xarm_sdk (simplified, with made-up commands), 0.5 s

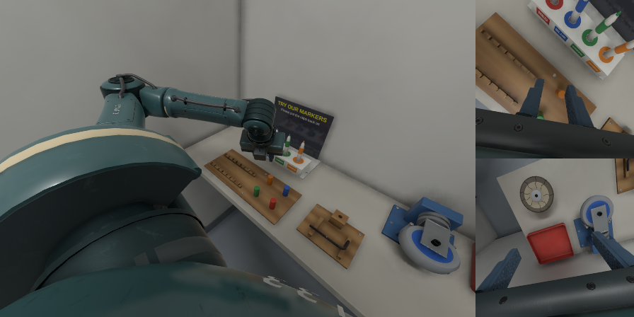R 508 -204 266, 0 0 -100, 0 100 0, 110. L 411 345 111, 41 22 -89, 58 -81 7, 34. Base. Head 51 41. Camera 82 66 478, 47 59 -66, 78 -62 0
right.set_servo_cartesian([507.9, -203.8, 265.7, -180.0, 0.0, 180.0])
right.set_gripper_position(850)
left.set_servo_cartesian([411.3, 344.7, 111.3, 175.6, -27.1, 37.7])
left.set_gripper_position(259)
base.move(0.0, 0.0, 0.0)
head.move(51.3, 41.4)

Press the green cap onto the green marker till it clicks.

right.set_servo_cartesian([508.0, -203.9, 265.7, -180.0, 0.0, 180.0])
left.set_servo_cartesian([356.4, 311.1, 98.6, 178.5, -6.6, 43.6])
base.move(-0.1, 0.1, 0.0)
